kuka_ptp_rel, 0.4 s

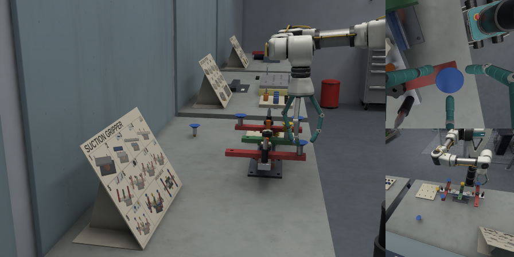R joints 84 18 -88 106 -93 90 133, 364 77 166, -5 3 -100, -71 71 6, 62, tips 0 -37 200, 32 19 199, -32 19 199. Torso joints 448. Base. Camera 455 1519 603, 17 -95 -27, -98 -18 0

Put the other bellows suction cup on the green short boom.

PTP_REL {A1 2.30, A2 10.81, A3 2.82, A4 6.07, A5 2.99, A6 2.68, A7 -9.75}
GRIP(61.8)
